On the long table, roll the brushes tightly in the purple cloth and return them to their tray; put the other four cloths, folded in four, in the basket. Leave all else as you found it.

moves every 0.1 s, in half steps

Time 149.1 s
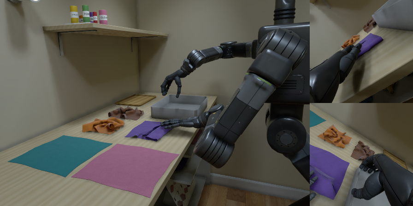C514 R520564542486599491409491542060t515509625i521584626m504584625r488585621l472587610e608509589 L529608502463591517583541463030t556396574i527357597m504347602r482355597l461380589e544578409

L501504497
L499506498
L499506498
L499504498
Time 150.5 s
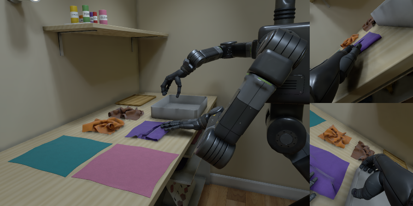C514 R520564542486599491409491542060t515509625i521584626m504584625r488585621l472587610e608509589 L529610502463591517583541463030t556396574i527357597m504346602r482355597l461380589e544579408

hold
L501500497
L501504497
hold
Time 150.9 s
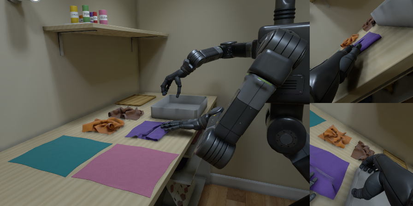C514 R520564542486599491409491542060t515509625i521584626m504584625r488585621l472587610e608509589 L529610502463591517583541463030t556396574i527357597m504346602r482355597l461380589e545579408

L499500498
hold
hold
hold
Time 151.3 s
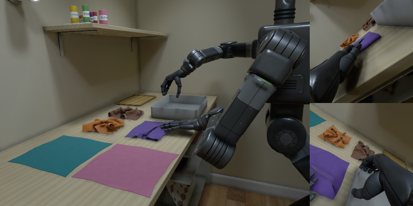C514 R520564542486599491409491542060t515509625i521584626m504584625r488585621l472587610e608509589 L529611502463591517583541463030t556396574i527357597m504346602r482355597l461380589e545579408

L497500499
L496502500
L492502501
L490500502
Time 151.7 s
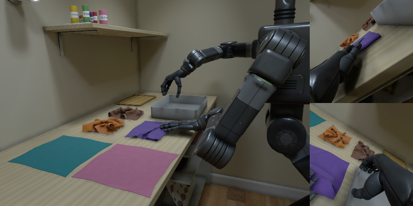C514 R520564542486599491409491542060t515509625i521584626m504584625r488585621l472587610e608509589 L528611503463591517583541463030t556396574i527357597m504346602r482355597l461380589e544579408

L489498505
L489498505
L488498503
L486498504
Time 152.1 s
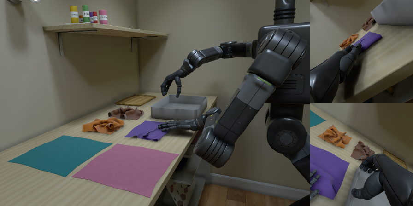C514 R520564542486599491409491542060t515509625i521584626m504584625r488585621l472587610e608509589 L526611504463591517583541463030t556396574i527357597m504346602r482355597l461380589e544578409

L485498505
L486498504
L486498504
L489498505
